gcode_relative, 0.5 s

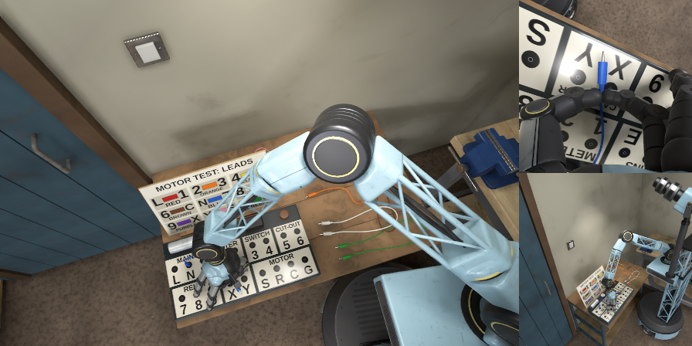R 254 632 60, -28 -5 -96, -46 88 9, 0, tips 0 -17 157, 30 99 175, 0 3 160, -30 114 165. Camera 108 483 1172, 42 0 -91, -14 -99 -6

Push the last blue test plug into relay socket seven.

G91 G1 X0.4 Y0.5 Z23.2
M100 (index) 0.0 -1.5 0.7
M100 (middle) 0.0 -1.2 0.4
M100 (ring) 0.0 -3.0 1.6
